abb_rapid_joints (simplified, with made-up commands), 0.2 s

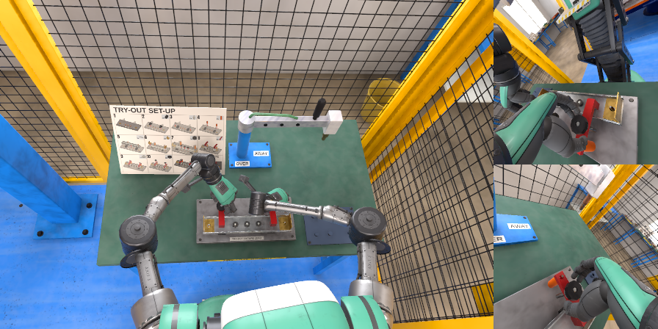R joints 80 22 -102 94 51 -101 134, 472 -91 111, 0 0 -100, 52 -85 0, 43, tips 15 17 124, 24 76 125, 6 76 125, -10 40 63, -22 39 57. L joints 78 26 -95 62 121 -83 -105, 471 97 112, 0 1 -100, 71 71 1, 43, tips 15 -18 124, 24 -76 125, 6 -76 125, -10 -42 64, -22 -40 57. Torso joints 382. Base. Camera 35 126 1336, 44 -10 -89, -5 -100 8
T_ROB_R: MoveAbsJ [79.8,22.5,-101.5,94.1,51.2,-101.0,133.7], v10, fine, tool0;
T_ROB_R: g_MoveTo 43.4;
T_ROB_R: Set_thumb [15.1,17.2,124.4];
T_ROB_R: Set_index [23.9,75.6,125.0];
T_ROB_R: Set_middle [6.5,75.6,125.1];
T_ROB_R: Set_ring [-10.1,40.2,62.9];
T_ROB_R: Set_little [-21.9,39.3,56.8];
T_ROB_L: MoveAbsJ [78.3,26.4,-94.9,61.9,121.1,-83.3,-105.3], v10, fine, tool0;
T_ROB_L: g_MoveTo 43.3;
T_ROB_L: Set_thumb [15.0,-18.0,124.1];
T_ROB_L: Set_index [24.2,-76.3,125.4];
T_ROB_L: Set_middle [6.0,-76.3,124.9];
T_ROB_L: Set_ring [-10.1,-41.6,63.5];
T_ROB_L: Set_little [-21.6,-39.6,57.1];
Set_torso [382.1];
Set_base [0.0,0.0,0.0];

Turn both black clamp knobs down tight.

T_ROB_R: MoveAbsJ [83.9,31.5,-107.1,106.1,42.6,-85.5,114.7], v300, fine, tool0;
T_ROB_R: g_MoveTo 43.5;
T_ROB_R: Set_thumb [15.2,17.0,124.6];
T_ROB_R: Set_middle [6.5,75.2,125.1];
T_ROB_R: Set_ring [-10.1,40.2,64.9];
T_ROB_R: Set_little [-21.6,39.5,58.2];
T_ROB_L: MoveAbsJ [77.8,37.9,-94.9,77.4,119.9,-63.7,-79.9], v400, fine, tool0;
T_ROB_L: g_MoveTo 43.0;
T_ROB_L: Set_thumb [15.7,-17.8,124.0];
T_ROB_L: Set_index [24.1,-75.7,125.2];
T_ROB_L: Set_middle [5.9,-76.4,124.8];
T_ROB_L: Set_ring [-9.8,-40.2,65.8];
T_ROB_L: Set_little [-21.6,-39.6,59.1];
Set_base [-0.1,0.0,0.0];
